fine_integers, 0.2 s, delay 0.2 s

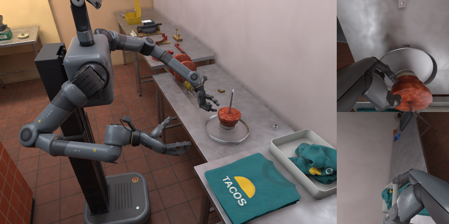R 360 -426 1199, 92 39 8, 38 -82 -42, 96, tips 17 -13 122, 29 106 123, 6 107 125, -18 107 121. L 688 21 939, 66 -72 -21, 31 1 95, 15, tips 16 -24 124, 25 -68 125, 6 -43 75, -13 -40 67. Base. Camera 225 -1040 1775, 13 78 -61, 98 -18 -2
36005,-42610,119931,-18005,290,-17908,9600,1683,-1268,12194,2906,10595,12350,560,10699,12462,-1797,10678,12109,68782,2077,93913,15833,8426,3595,1519,1637,-2424,12354,2547,-6841,12455,560,-4344,7452,-1311,-4023,6662,0,0,0

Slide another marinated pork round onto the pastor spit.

35981,-42575,119956,-18006,285,-17913,9600,1682,-1267,12195,2905,10593,12350,560,10697,12462,-1797,10676,12109,64649,7906,96222,16539,8317,3782,1548,1645,-2391,12360,2513,-6810,12447,560,-4355,7445,-1332,-4031,6614,0,0,-1
